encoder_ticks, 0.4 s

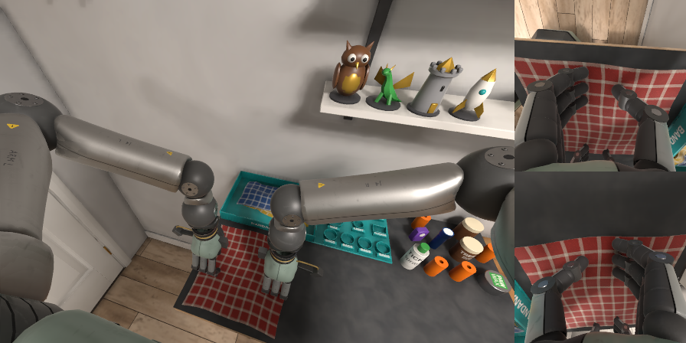R joints 92 2 -111 106 -68 -2 13, 374 45 21, -3 0 -100, -100 -1 3, 32, tips 0 -26 145, 23 24 146, 0 24 147, -23 24 146. L joints 99 50 -123 129 -66 -11 -15, 371 236 24, -1 0 -100, 100 0 -1, 32, tips 0 25 145, 23 -24 147, 0 -24 146, -23 -25 147. Torso joints 789. Base. Camera 134 27 650, 69 22 -69, 31 -95 0
3098,2067,782,3257,1269,2022,2195,32,0,-26,145,23,24,146,0,24,147,-23,24,146,3174,2614,646,3520,1300,1921,1880,32,0,25,145,23,-24,147,0,-24,146,-23,-25,147,789,0,0,2048

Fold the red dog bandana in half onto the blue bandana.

3095,2066,780,3255,1270,2020,2194,32,0,-26,145,23,25,146,0,24,147,-23,24,146,3170,2614,645,3518,1303,1918,1878,32,0,26,145,23,-24,146,0,-24,147,-23,-24,147,789,0,0,2048
